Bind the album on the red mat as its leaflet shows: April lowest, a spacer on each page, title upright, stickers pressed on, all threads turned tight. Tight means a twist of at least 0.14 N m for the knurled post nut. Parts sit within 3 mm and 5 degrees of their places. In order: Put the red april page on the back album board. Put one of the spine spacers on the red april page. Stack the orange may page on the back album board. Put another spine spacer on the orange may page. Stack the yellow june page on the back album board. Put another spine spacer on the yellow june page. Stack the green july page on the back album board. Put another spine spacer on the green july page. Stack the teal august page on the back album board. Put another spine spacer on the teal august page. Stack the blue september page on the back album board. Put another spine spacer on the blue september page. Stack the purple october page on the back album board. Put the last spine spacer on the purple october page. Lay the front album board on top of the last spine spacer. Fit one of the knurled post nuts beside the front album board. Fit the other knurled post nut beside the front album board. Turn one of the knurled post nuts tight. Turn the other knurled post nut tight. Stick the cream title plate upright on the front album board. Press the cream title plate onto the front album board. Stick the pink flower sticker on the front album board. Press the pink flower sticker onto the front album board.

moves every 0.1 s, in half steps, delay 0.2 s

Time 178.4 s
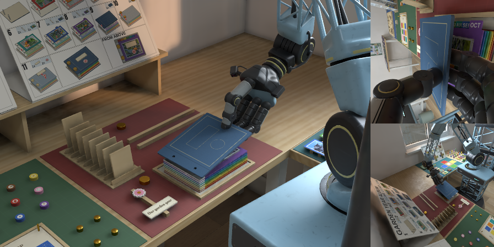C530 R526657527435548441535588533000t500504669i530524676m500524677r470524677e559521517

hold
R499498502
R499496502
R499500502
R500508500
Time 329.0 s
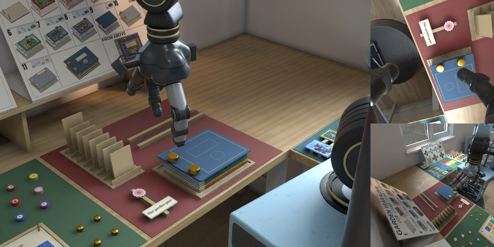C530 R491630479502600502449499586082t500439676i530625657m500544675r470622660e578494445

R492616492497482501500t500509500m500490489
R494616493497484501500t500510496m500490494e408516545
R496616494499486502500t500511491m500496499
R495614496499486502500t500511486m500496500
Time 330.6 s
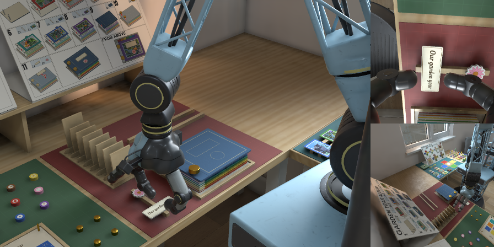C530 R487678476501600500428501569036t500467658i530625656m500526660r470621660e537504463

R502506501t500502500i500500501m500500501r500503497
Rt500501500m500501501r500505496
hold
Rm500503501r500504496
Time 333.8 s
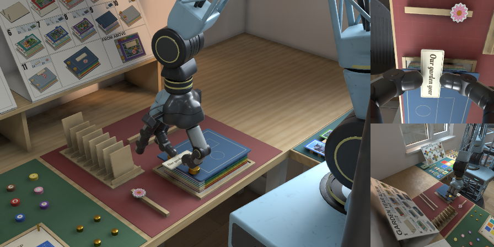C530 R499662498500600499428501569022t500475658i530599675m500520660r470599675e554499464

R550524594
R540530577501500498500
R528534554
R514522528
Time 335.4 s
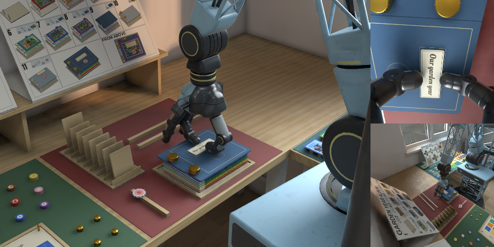C530 R511671523501600498428502570022t500475658i530599675m500520660r470599675e551503480

Rt500499500m500499500
R500498500m500501500
Rt500499500
R500496500t500498500m500502500
R500494500i500512492m500504500r500512492
R500492500t500499500i500519488r500519488
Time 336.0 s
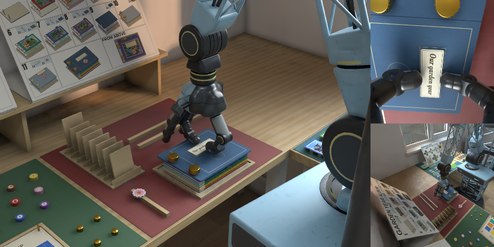C530 R511671523501600498428502570024t500474658i530599675m500521660r470599675e551503480

R500492500i500519487r500519487
Ri500513490r500514490
R500498500
Ri500508493r500508493
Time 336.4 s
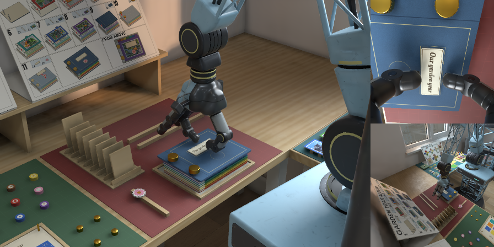C530 R511670523501600498428502570028t500473658i530617664m500524660r470617663e552503479

Ri500509492r500505496
Rr500504496
Rt500504500i500504496m500497500
R500498500t500505500m500495500
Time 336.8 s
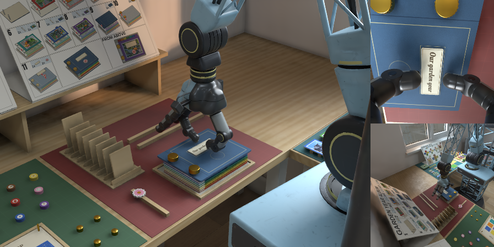C530 R511670523501600498428502570029t500473658i530622660m500525660r470623658e552503479

Ri500502498
R500500500t500504500m500496500
R501502498t500500499m500498499
Rt500504498i500501499m500491496r500495504
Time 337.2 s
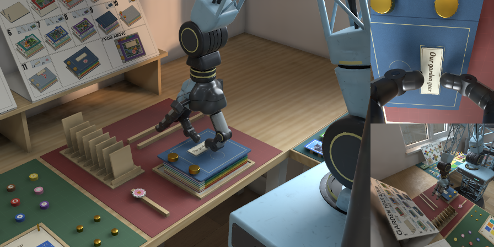C530 R511669523501600498428502570019t500477658i530621660m500520660r470624657e552503479

R500504500t500501500i500503497m500499500r500501500
R500508500t500501500m500497500r500500501
R500512500t500500501i500505496m500504502r500502498
R500512500
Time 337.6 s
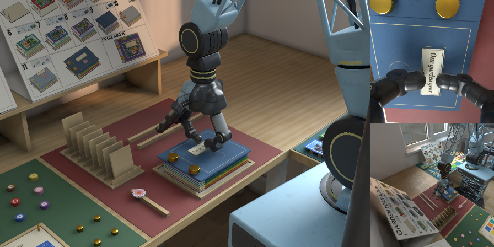C530 R511670523501600498428502570014t500479657i530620661m500516659r470624657e552503479

R502510501m500503501r500501499
Rm500503502r500505496
R499508502t500499502m500503503r500505496
hold
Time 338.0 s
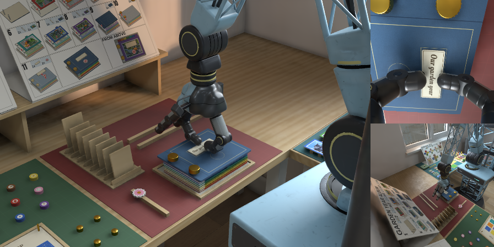C530 R512671522501600498428502570014t500480656i530625657m500517658r470622659e551503480

Rm500503504
Rt500499503m500504504
hold
Rt500499503m500505504
R500508500m500505504
Rt500498503m500506505
R500502500
R500490500t500498503m500506505
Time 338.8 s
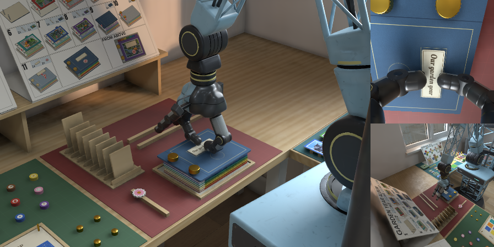C530 R512671522501600498428502570014t500480657i530625657m500517659r470624658e551503480

R500488500t500498503
R500490500t500499501m500505503
Rt500500498m500498498
Rt500501498m500496497
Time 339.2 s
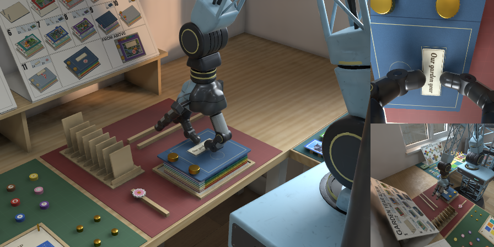C530 R512670522501600498428502570021t500478660i530625657m500522663r470624658e553503479

Rm500496497
R498496499500498500500t500499499m500500498
R488474488500488500500t500495500m500504499
R474452475500474500500t500492500m500507500
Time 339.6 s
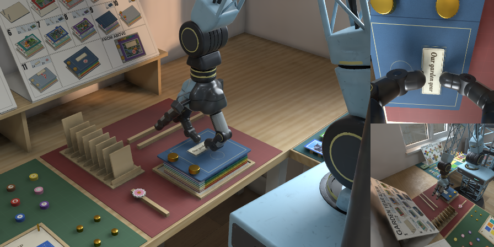C530 R511669522501600498428502569017t500479658i530625657m500519661r470624658e553502478

R459444460500458500500m500506500
R449452451500446500500
R452470455500440500500
R460484462500438500500
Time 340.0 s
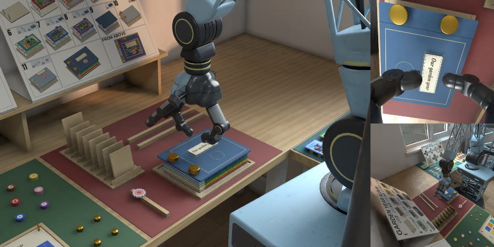C530 R506660517502600499415502552030t500472658i530625657m500525660r470623658e557499470

R467496470498438499500
R469502471498438499500
R473506473497438501500
R476510476499438502500
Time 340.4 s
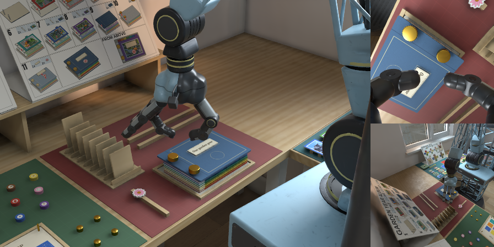C530 R498657509502600500401502511032t500471658i530625657m500526660r470623658e557499469

R477510479499440502500
R477512477500440500500
R477514479500440500500
R478516480499438502500
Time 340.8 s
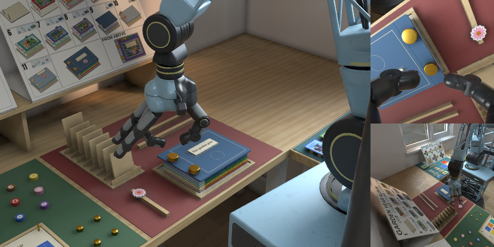C530 R492659504502600500406502467032t500471658i530625657m500526660r470623658e555500471

R480516480499440502500
R480514480499440502500
R478516479500438500500
R478516480500438500500
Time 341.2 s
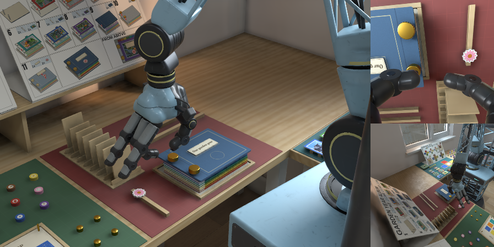C530 R488662500502600500428501430032t500471658i530625657m500526660r470623658e552502474

R478516479499440502500e489512530
R480516480497440501500e491512531
R480516480499440502500e488512527
R479516478500438500500
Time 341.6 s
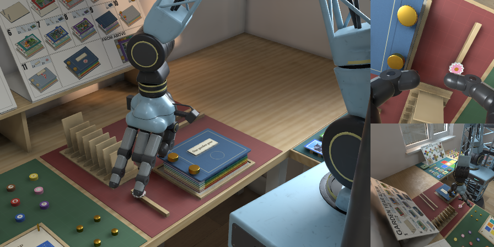C530 R484665496501600501465501406032t500471658i530625657m500526660r470623658e549504479

R479516478500438500500
R479516482499438502500
R479518482499440502500
R480518480499442502500
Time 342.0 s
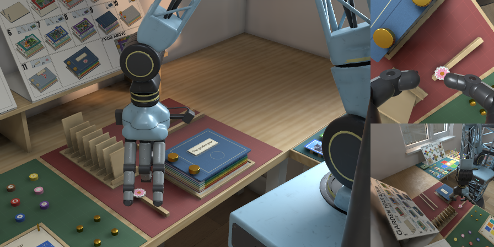C530 R480668492501600501503501400032t500471658i530625657m500526660r470623658e547506483

R482524481500450500500
R486526487500460500500
R492518492499478502500
R497508497499492502500
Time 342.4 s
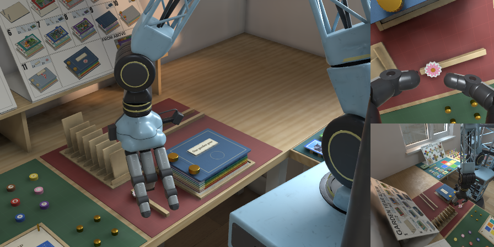C530 R476673488501600500546500411032t500471658i530625657m500526660r470623658e542510490

hold
hold
hold
R502516501
